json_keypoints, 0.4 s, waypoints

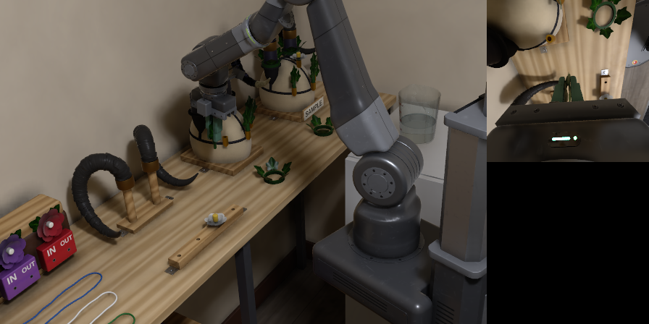R 542 97 1021, 11 2 -99, -98 -18 -11, 10. Base. Camera -695 945 1796, 69 -52 -50, -64 -77 -8
{"arm": {"points": [529.6, 94.1, 1140.1, 557.0, 99.7, 1022.5, 527.7, 94.2, 1019.2]}, "base": [0.0, 0.0, 0.000]}

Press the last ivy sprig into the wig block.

{"arm": {"points": [575.1, 30.9, 1144.8, 602.3, 35.8, 1027.1, 574.1, 30.5, 1023.9]}, "base": [0.0, 0.1, 0.000]}
